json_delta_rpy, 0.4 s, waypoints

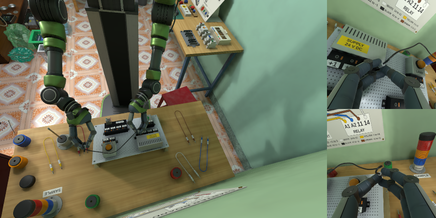R 526 -96 161, 91 24 -34, 23 -97 -6, 0, tips 0 -8 145, 12 7 146, -12 -1 143. L 456 113 114, 91 -3 -42, 14 -92 37, 0, tips 0 5 144, 12 -8 147, -12 2 142. Base. Camera 733 119 801, -49 16 -86, 9 99 13

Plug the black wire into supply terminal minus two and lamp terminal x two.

{"right": {"position": {"x": 0.6, "y": 0.2, "z": -0.2}, "thumb": {"thumb_x": 0.0, "thumb_y": 12.8, "thumb_z": -5.8}, "index": {"index_x": 0.0, "index_y": -19.1, "index_z": -10.0}, "middle": {"middle_x": 0.0, "middle_y": -4.8, "middle_z": -2.9}}, "left": {"position": {"x": 0.1, "y": 0.1, "z": -5.0}, "rotation": {"roll": 0.1, "pitch": 0.4, "yaw": 0.1}, "thumb": {"thumb_x": 0.0, "thumb_y": -24.3, "thumb_z": -14.3}, "index": {"index_x": 0.0, "index_y": 33.0, "index_z": -21.0}, "middle": {"middle_x": 0.0, "middle_y": 14.0, "middle_z": -9.0}}, "base": {"forward": 0.2, "left": 0.1, "turn_left": 0.0}}
